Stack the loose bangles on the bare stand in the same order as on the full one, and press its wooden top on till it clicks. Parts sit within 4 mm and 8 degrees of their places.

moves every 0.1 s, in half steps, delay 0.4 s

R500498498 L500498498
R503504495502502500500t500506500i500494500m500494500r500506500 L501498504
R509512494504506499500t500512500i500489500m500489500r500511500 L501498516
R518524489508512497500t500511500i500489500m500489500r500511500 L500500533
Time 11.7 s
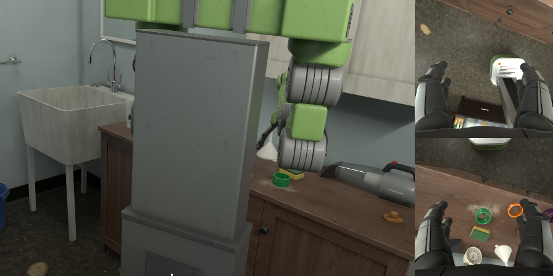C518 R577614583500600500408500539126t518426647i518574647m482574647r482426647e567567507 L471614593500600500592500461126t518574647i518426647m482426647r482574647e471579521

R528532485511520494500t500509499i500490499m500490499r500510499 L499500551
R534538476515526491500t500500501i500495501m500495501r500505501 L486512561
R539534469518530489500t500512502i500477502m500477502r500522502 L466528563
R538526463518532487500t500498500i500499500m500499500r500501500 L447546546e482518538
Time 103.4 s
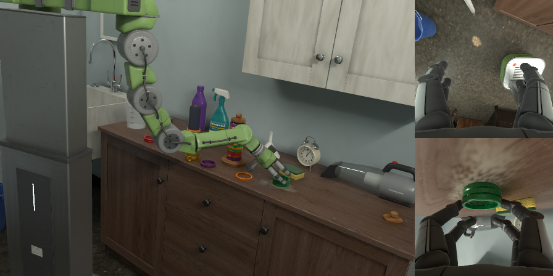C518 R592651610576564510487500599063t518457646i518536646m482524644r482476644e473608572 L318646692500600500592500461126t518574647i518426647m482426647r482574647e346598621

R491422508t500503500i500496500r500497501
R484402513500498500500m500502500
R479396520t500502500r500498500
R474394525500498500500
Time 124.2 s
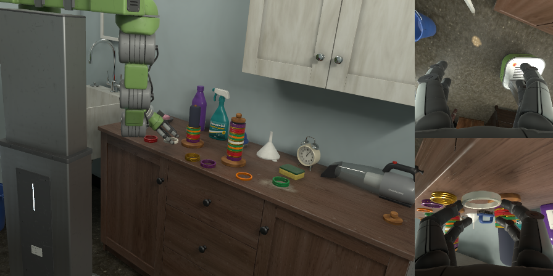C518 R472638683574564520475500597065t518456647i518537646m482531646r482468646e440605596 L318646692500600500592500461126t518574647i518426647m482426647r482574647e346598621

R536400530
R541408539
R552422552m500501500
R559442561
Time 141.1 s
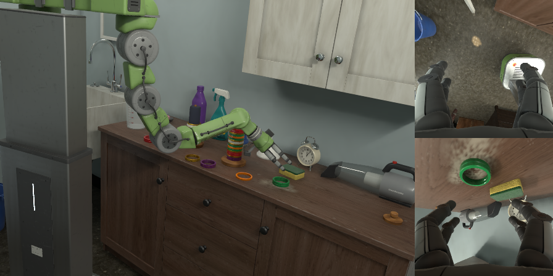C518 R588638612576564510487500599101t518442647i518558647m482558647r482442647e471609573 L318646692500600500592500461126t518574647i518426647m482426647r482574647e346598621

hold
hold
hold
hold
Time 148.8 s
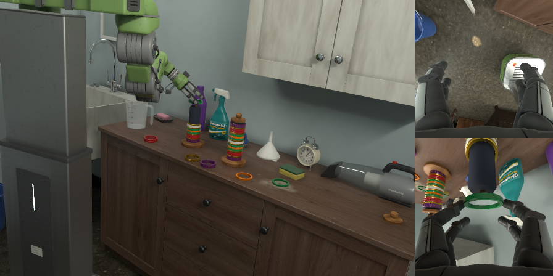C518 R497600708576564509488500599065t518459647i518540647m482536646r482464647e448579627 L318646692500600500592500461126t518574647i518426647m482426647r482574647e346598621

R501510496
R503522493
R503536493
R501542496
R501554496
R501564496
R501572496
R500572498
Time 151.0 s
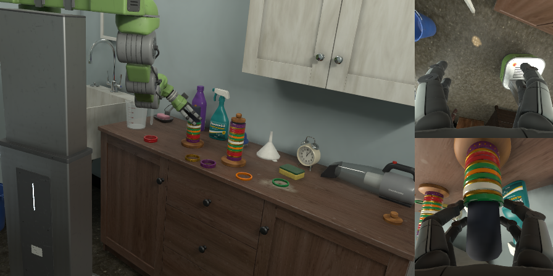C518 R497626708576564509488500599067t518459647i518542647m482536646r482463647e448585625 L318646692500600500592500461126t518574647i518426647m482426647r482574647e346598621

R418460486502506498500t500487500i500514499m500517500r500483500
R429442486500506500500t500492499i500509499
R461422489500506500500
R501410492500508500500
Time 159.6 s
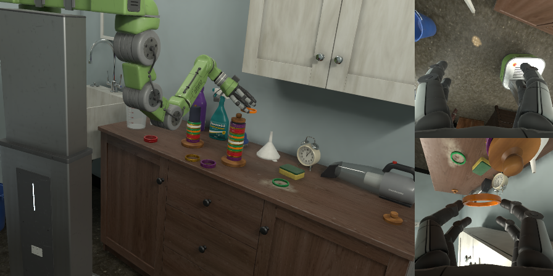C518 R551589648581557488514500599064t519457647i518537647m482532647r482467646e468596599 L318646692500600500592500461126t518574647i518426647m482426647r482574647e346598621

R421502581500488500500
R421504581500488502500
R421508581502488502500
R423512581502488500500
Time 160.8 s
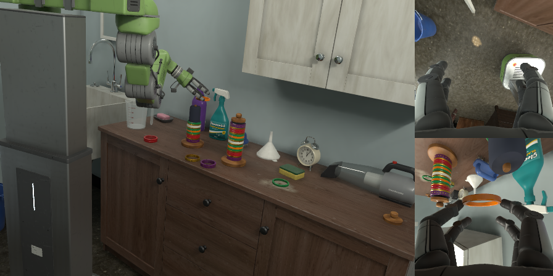C518 R502594701582557507491501600064t519457647i518537647m482532647r482467646e448583623 L318646692500600500592500461126t518574647i518426647m482426647r482574647e346598621

hold
hold
hold
hold
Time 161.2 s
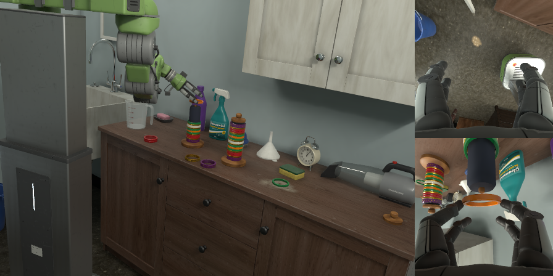C518 R496599708582557510488501599064t519457647i518537647m482532647r482467646e446580627 L318646692500600500592500461126t518574647i518426647m482426647r482574647e346598621

hold
hold
R503498495
hold
hold
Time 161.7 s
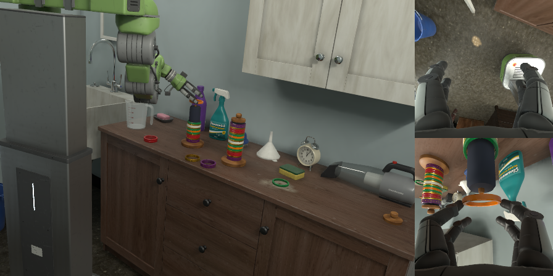C518 R496599709581557510487500599064t519457647i518537647m482532647r482467646e446580627 L318646692500600500592500461126t518574647i518426647m482426647r482574647e346598621

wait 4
R497506496504500497500
R493516495505500495500
R495530495503500495500
R499540496
R501550496
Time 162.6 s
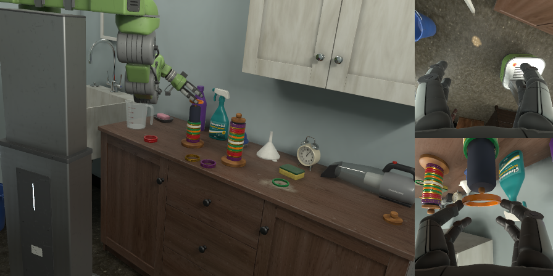C518 R497599708582557510488500599064t519457647i518537647m482532647r482467646e446580626 L318646692500600500592500461126t518574647i518426647m482426647r482574647e346598621

R501558496
R502564498
R502564498
R499550496
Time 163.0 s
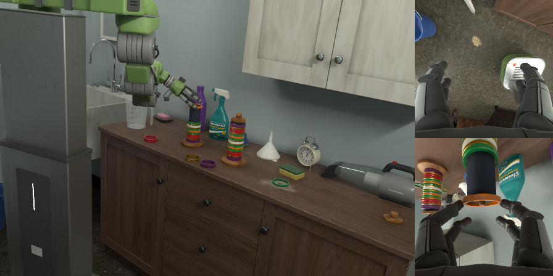C518 R496606708583555511488499599064t519457647i518537647m482532647r482467646e445583625 L318646692500600500592500461126t518574647i518426647m482426647r482574647e346598621

R499534496
R500514498
R501504496
hold
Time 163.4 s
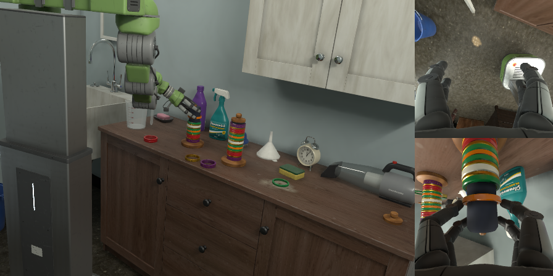C518 R496619708583555511488499599064t519457647i518537647m482532647r482467646e445585624 L318646692500600500592500461126t518574647i518426647m482426647r482574647e346598621

hold
R502498498i500497499
R502500498t500501500i500499500
Rt500499500i500501500
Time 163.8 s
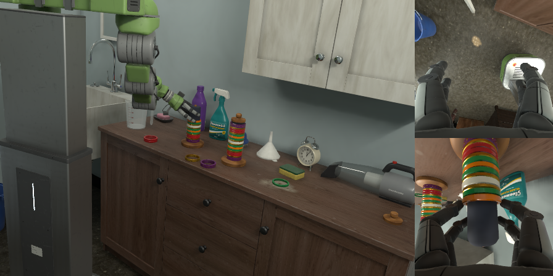C518 R496622708583555511487499599064t519457647i518537647m482532647r482467646e445586623 L318646692500600500592500461126t518574647i518426647m482426647r482574647e346598621

R499498496t500498500i500501500m500502500r500498500
R487494496t500498500i500502500m500503500r500497500
R472490493t500497500i500503500m500504500r500496500
R447480485t500495500i500508500m500509500r500490500
R427472476t500490500i500512500m500517500r500483500
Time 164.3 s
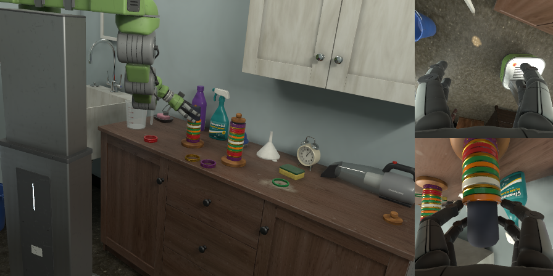C518 R496623708583555511487499599066t519456647i518538647m482532647r482467646e445586623 L318646692500600500592500461126t518574647i518426647m482426647r482574647e346598621

R426458462t500486500i500516500m500521500r500480500
R442446445i500513499m500517499
R480436430t500495500m500510499
R519432424498502500500t500501500
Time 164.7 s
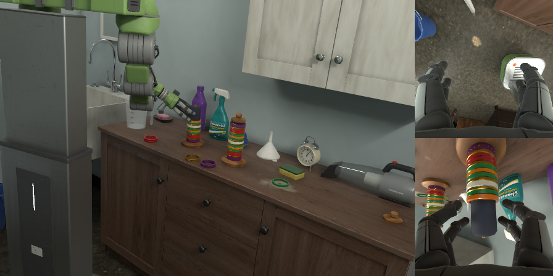C518 R488620706583555512487498599075t519451647i518543647m482538647r482460646e442587622 L318646692500600500592500461126t518574647i518426647m482426647r482574647e346598621

R552434424
R568438427t500502500
R579444429
R586450432
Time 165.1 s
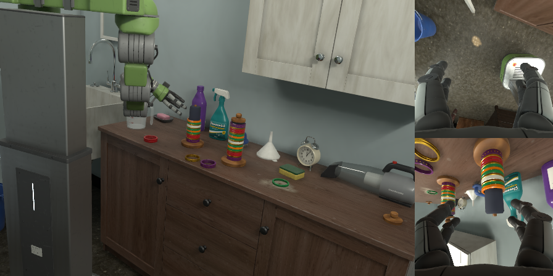C518 R478608695583555512487498599102t519440647i518557647m482557646r482443646e438592615 L318646692500600500592500461126t518574647i518426647m482426647r482574647e346598621

R592458435500502500500
R596464436
R601470438
R601476442
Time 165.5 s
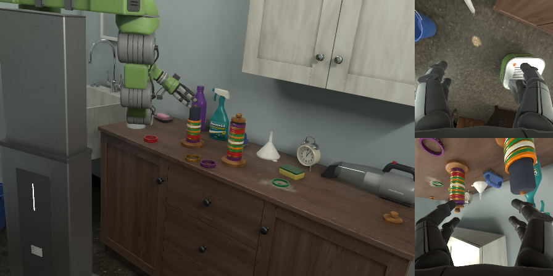C518 R492596681582556512487499599100t519442647i518558646m482558646r482442646e443596606 L318646692500600500592500461126t518574647i518426647m482426647r482574647e346598621

R602482445
R602488447
R605492449
R605496449498500500500
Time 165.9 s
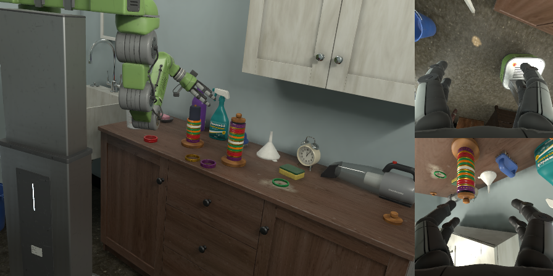C518 R512589668582556511487498599100t519442647i518558646m482558646r482442646e451599599 L318646692500600500592500461126t518574647i518426647m482426647r482574647e346598621

R605500451
R605506453
R603518449
R596530446
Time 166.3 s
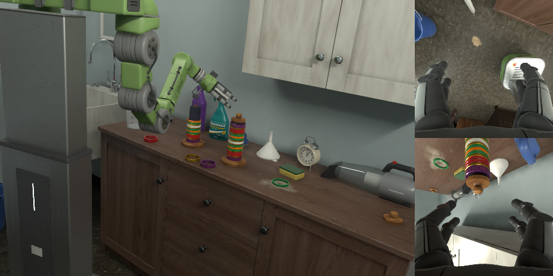C518 R534587658582556511488499599100t519442647i518558646m482558646r482442646e459600595 L318646692500600500592500461126t518574647i518426647m482426647r482574647e346598621

R590542444
R583552443
R573564440
R565572440500500500500
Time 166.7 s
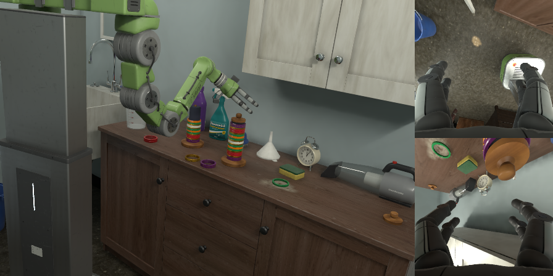C518 R555590647582557510487500599100t519442647i518558646m482558646r482442646e467601591 L318646692500600500592500461126t518574647i518426647m482426647r482574647e346598621

R557582441
R551588442
R543592442
R537594443
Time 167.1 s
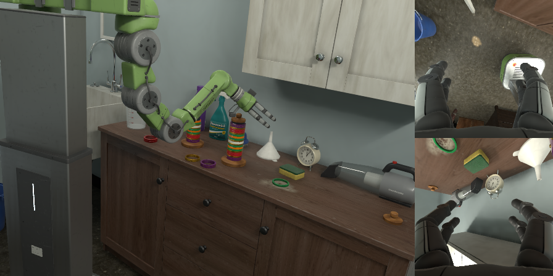C518 R572602636582557511487500599100t519442647i518558646m482558646r482442646e471603584 L318646692500600500592500461126t518574647i518426647m482426647r482574647e346598621

R529596444
R525598445500500500500
R520596450
R517586456
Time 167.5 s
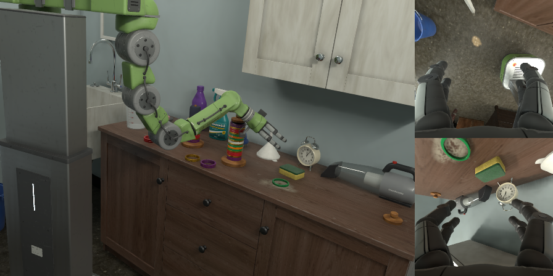C518 R583620624582557510487500599100t519442647i518558646m482558646r482442646e471607577 L318646692500600500592500461126t518574647i518426647m482426647r482574647e346598621

R511562468
R504538479
R500516490
R497506496
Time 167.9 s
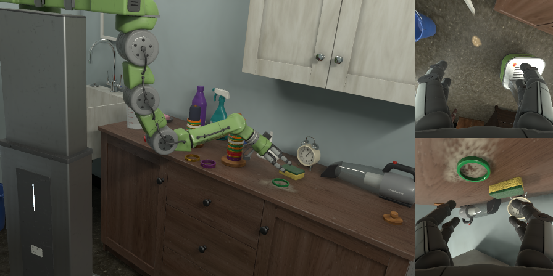C518 R588639613581557510487500599100t519442647i518558646m482558646r482442646e468610572 L318646692500600500592500461126t518574647i518426647m482426647r482574647e346598621

R498500498
hold
hold
hold
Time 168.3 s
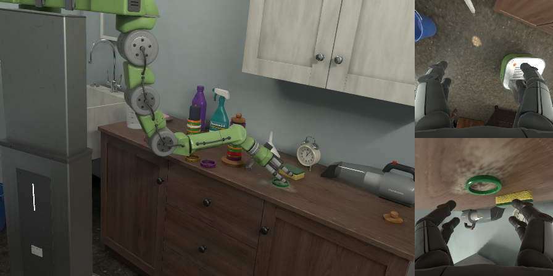C518 R589646609582557511487500599100t519442647i518558646m482558646r482442646e468611570 L318646692500600500592500461126t518574647i518426647m482426647r482574647e346598621

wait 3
R498498500
hold
hold
R498500498
hold
R500500498500500502500t500503500i500497500m500496500r500504500
R504512499t500508500i500491500m500491500r500509500
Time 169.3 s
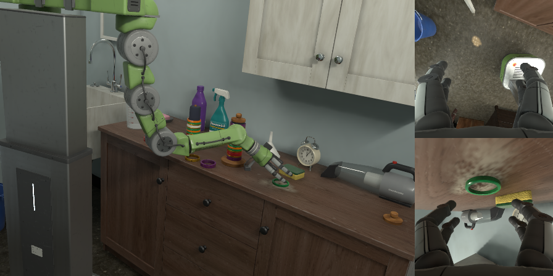C518 R589647609582557510487500599100t519442647i518558646m482558646r482442646e468611570 L318646692500600500592500461126t518574647i518426647m482426647r482574647e346598621

R509524503t500511500i500487500m500487500r500513500
R509534503t500509500i500487500m500487500r500513500
R507532503t500506500i500488500m500489500r500511500
R502532500t500504500i500495500m500495500r500505500
R500522500t500505500i500496500m500496500r500504500
R498514498t500497500m500499500r500501500
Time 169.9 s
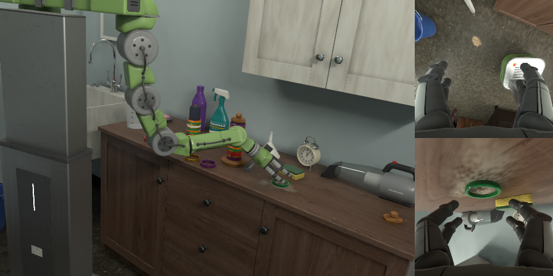C518 R590650610581558510487500599085t519449647i518551646m482550646r482450646e469611571 L318646692500600500592500461126t518574647i518426647m482426647r482574647e346598621

R497514496t500501500i500491500m500491500r500508500
Rt500506500i500486499m500487499r500513499
Rt500509499i500484498m500485498r500515498
R497514494498502502500t500510499i500482498m500487498r500513498
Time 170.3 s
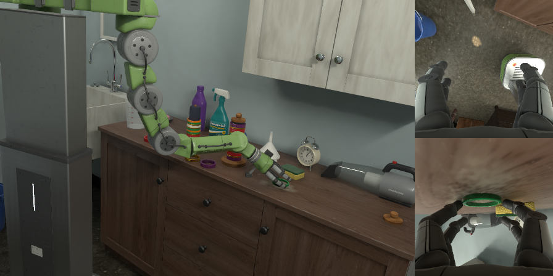C518 R591654610582557511487500599070t518455647i518541646m482541646r482460646e470610572 L318646692500600500592500461126t518574647i518426647m482426647r482574647e346598621

Rt501510499
Rt501508500i500486499m500498500r500502500
Rt501506500i500488499m500503501r500497501
R499512494t500504500i500491500m500506502r500494502
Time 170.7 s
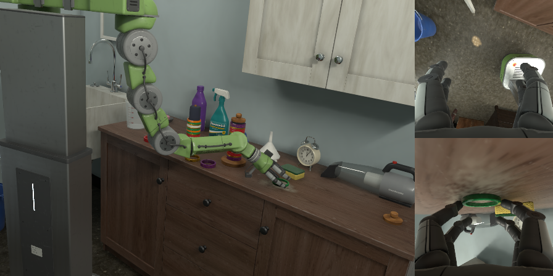C518 R591654611582557511487499599065t518456646i518538646m482527645r482473645e470610572 L318646692500600500592500461126t518574647i518426647m482426647r482574647e346598621

R499502494t500503500i500491500m500506501r500494501
R497486494498500502500t500502500i500492500m500505501
R498458498r500497500
R496428503i500494499m500503500
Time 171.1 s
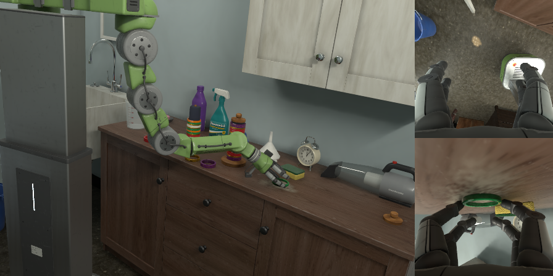C518 R591654611582557511488499599065t518457646i518538646m482524645r482476645e470610572 L318646692500600500592500461126t518574647i518426647m482426647r482574647e346598621

R488406510m500502500r500498500
R478394516
R476386523
R472388525t500503500i500495500
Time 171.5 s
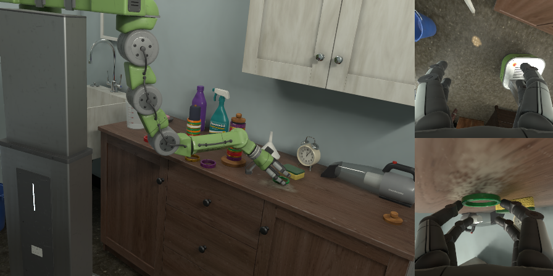C518 R591649610581558510488500599065t518455647i518537647m482530646r482471646e470610571 L319646692500600500592500461126t518574647i518426647m482426647r482574647e346598621

R471392530
R467394532m500501500
R458400540
R450408549
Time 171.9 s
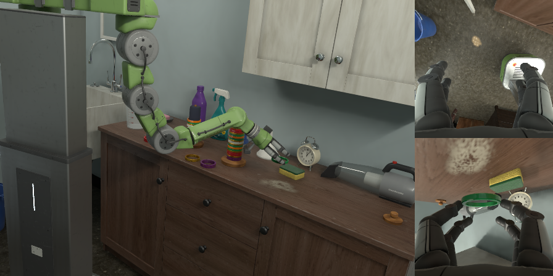C518 R586627614581558510488500599066t518455647i518537647m482531646r482469646e469609572 L318646692500600500592500461126t518574647i518426647m482426647r482574647e346598621

R439420559
R433432567
R427446572
R426454574
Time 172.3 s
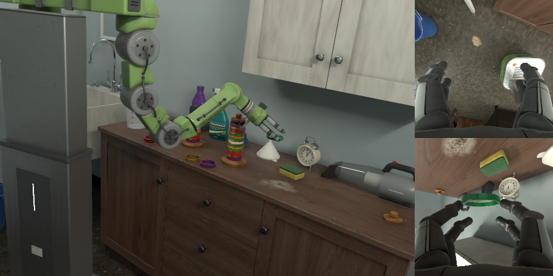C518 R577605623581558510488500599066t518455647i518537647m482532646r482469646e471605578 L318646692500600500592500461126t518574647i518426647m482426647r482574647e346598621

R424462576
R422470579
R421480579
R421482579
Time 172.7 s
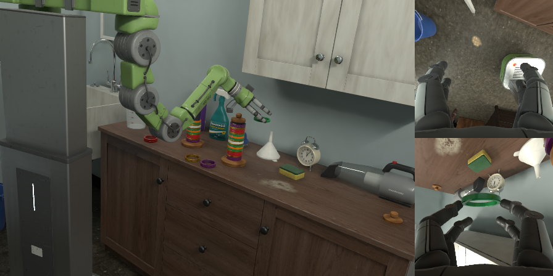C518 R563593638581557510488500599066t518455647i518537647m482532646r482469646e470602586 L318646692500600500592500461126t518574647i518426647m482426647r482574647e346598621

R421488579
R421490579
R421496579
R421498579
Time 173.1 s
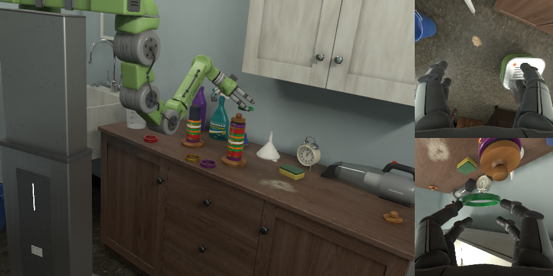C518 R549588653581557510488500599066t518455647i518537647m482532646r482469646e467599593 L318646692500600500592500461126t518574647i518426647m482426647r482574647e346598621

R421500579
R421502579
R421508579
R422512579
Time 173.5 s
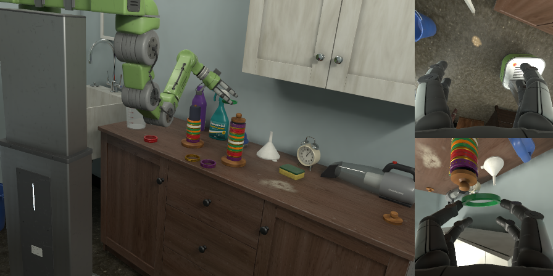C518 R532587670581557509488500599066t518455647i518537647m482532646r482469646e462595603 L318646692500600500592500461126t518574647i518426647m482426647r482574647e346598621

R424520578
R426528576
R433536571
R445540558
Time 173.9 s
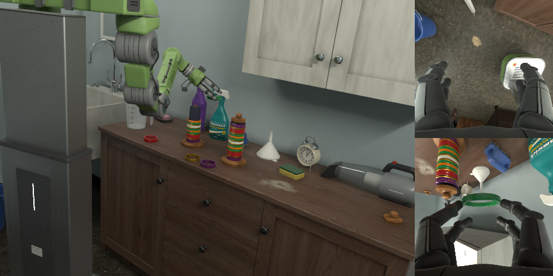C518 R515588687581557509489500599066t518455647i518537647m482532646r482469646e455590613 L318646692500600500592500461126t518574647i518426647m482426647r482574647e346598621

R462536539
R479526522
R493512507
R498504500
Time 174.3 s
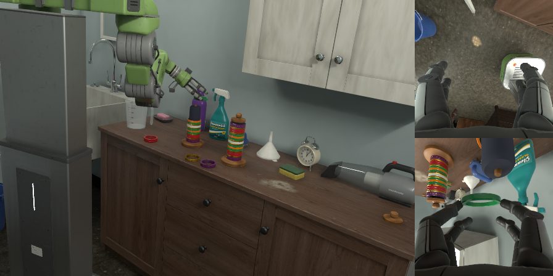C518 R499595705582557509489500599066t518455647i518537647m482532646r482469646e447581625 L318646692500600500592500461126t518574647i518426647m482426647r482574647e346598621

hold
hold
hold
hold
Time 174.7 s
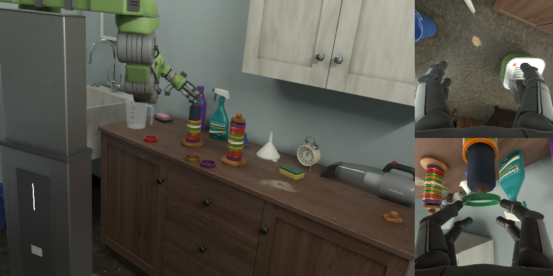C518 R496599708581557510488500599066t518455647i518537647m482532646r482469646e446580627 L318646692500600500592500461126t518574647i518426647m482426647r482574647e346598621

R503498495
R505498495
hold
hold
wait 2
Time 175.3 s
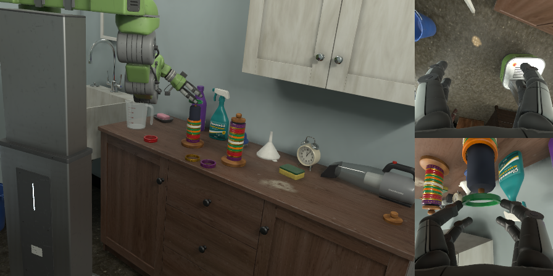C518 R496599708581558510488500599066t518455647i518537647m482532646r482469646e446580627 L318646692500600500592500461126t518574647i518426647m482426647r482574647e346598621

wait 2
R499506496502500498500
R499516496503500495500
R499528496
R500536498
R500546498
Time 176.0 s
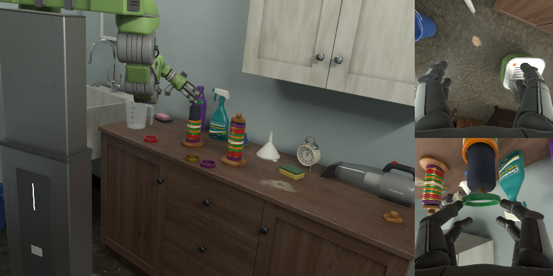C518 R496599708581557510488499599066t518455647i518537647m482532646r482469646e446581626 L318646692500600500592500461126t518574647i518426647m482426647r482574647e346598621

R502552498
R502556498
R501556496
R499546496
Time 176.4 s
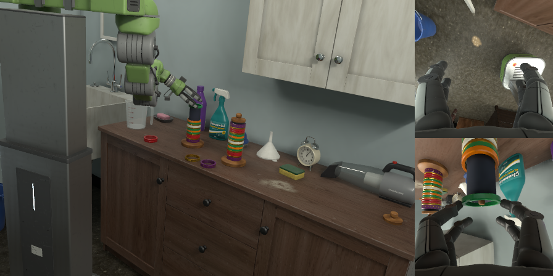C518 R496606708582556511488499599066t518455647i518537647m482532646r482469646e445583625 L318646692500600500592500461126t518574647i518426647m482426647r482574647e346598621

R499528496
R500512498i500494499m500499500
hold
R502498498
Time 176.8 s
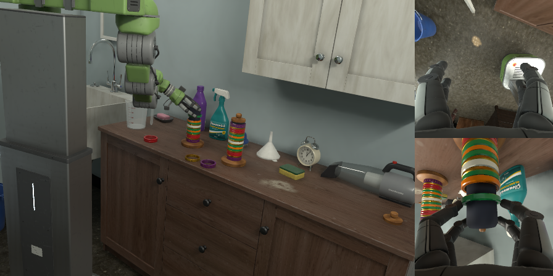C518 R496617708582556511488499599066t518455647i518537647m482532646r482469646e445585624 L318646692500600500592500461126t518574647i518426647m482426647r482574647e346598621

hold
Ri500496500
R502500498t500501500i500499500
Rt500499500i500501500m500501500r500499500
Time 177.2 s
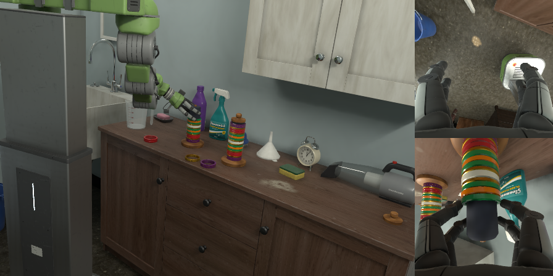C518 R496620708582556511488499599066t518455647i518537647m482531646r482468646e445585624 L318646692500600500592500461126t518574647i518426647m482426647r482574647e346598621

Rt500498500i500501500m500502500r500498500
R499498496t500498500i500502500m500503500r500497500
R489496494t500497500i500503500m500503500r500497500
R474492492t500495500i500507500m500508500r500492500
R449492487500504502500t500490500i500513500m500518501r500483501
R429496480500506502500t500486500i500517499m500523500r500477500
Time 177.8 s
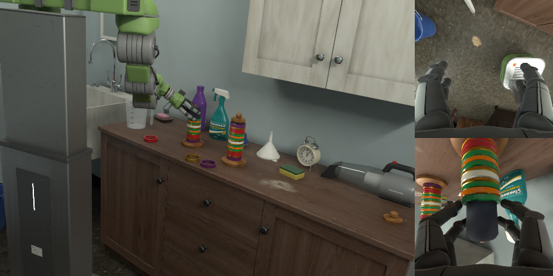C518 R496620708582556511488499599069t518453647i518538647m482532646r482467646e445585624 L318646692500600500592500461126t518574647i518426647m482426647r482574647e346598621

R417510466498508502500t500490500m500518500r500482500
R418526451499510504500t500496500
R438544438499512506500t501502500i500503500r500497500
R464558425499512504500t501504500
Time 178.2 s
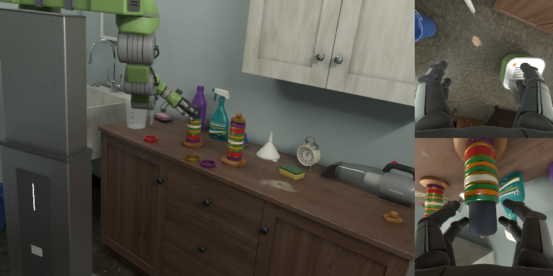C518 R491619707582556510489499599081t518448647i518545647m482540647r482459646e443586623 L318646692500600500592500461126t518574647i518426647m482426647r482574647e346598621

R497562415499512504500
R521556409499514506500t500501500
R541546410499514506500
R553540411499512504500
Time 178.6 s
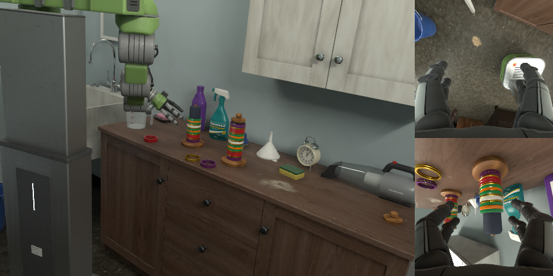C518 R474624699581558505495499600102t518439647i518557646m482558647r482442647e436589619 L318646692500600500592500461126t518574647i518426647m482426647r482574647e346598621

R562536416499512504500
R565534419499512504500
R565530430498510502500
R561526441498508502500
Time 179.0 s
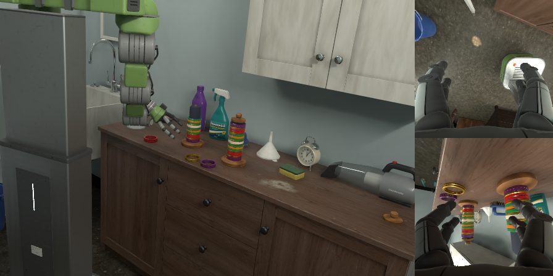C518 R478637678578562497505499600100t519442647i518558647m482558647r482442647e441602602 L318646692500600500592500461126t518574647i518426647m482426647r482574647e346598621

R547518457
R530510472500504500500
R514504487
hold
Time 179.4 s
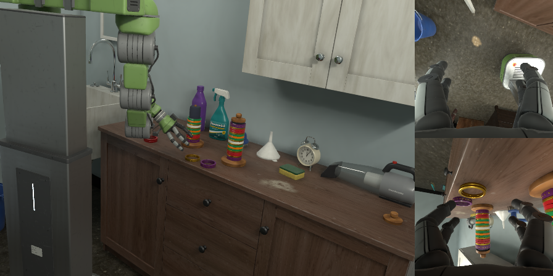C518 R491644663576564491512500599100t519442647i518558647m482558647r482442647e446608590 L318646692500600500592500461126t518574647i518426647m482426647r482574647e346598621

hold
hold
hold
hold
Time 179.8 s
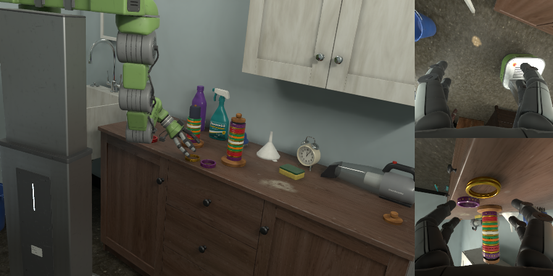C518 R496647658576565489514500599100t519442647i518558647m482558647r482442647e447609587 L318646692500600500592500461126t518574647i518426647m482426647r482574647e346598621

hold
R508508497t500505500i500494500m500495500r500505500
R514520498502498500500t500511500i500489500m500489500r500511500
R514528498t500511500i500488500m500488500r500512500
R511528496t500508500i500488500m500488500r500512500
